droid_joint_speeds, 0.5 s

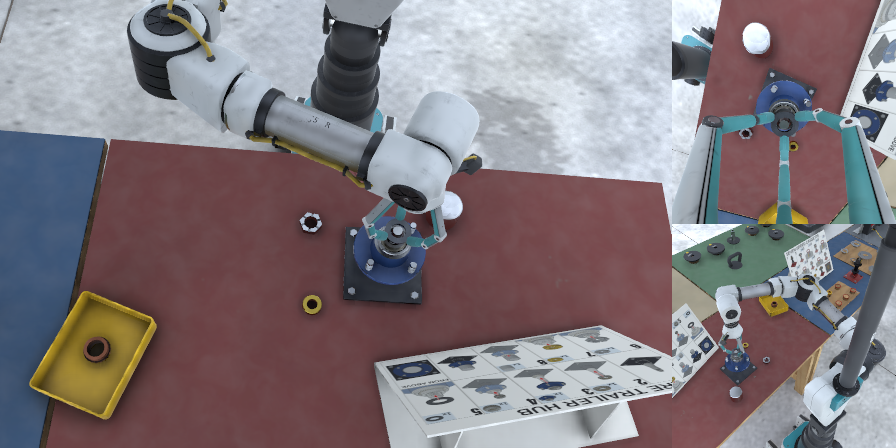R joints 105 6 -88 80 -81 95 -107, 491 142 161, 0 0 -100, 100 3 0, 35, tips 0 -23 197, 21 13 199, -21 13 198. Torso joints 284. Base. Camera 942 42 1116, -42 0 -91, -19 98 9

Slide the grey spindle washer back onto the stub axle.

[-0.04, 0.00, -0.03, 0.02, -0.04, -0.04, 0.01, 0.87, 0.000, -0.052, 0.018, 0.071, 0.041, 0.037, -0.071, 0.041, 0.037, 0.000, 0.000, 0.000, 0.000]
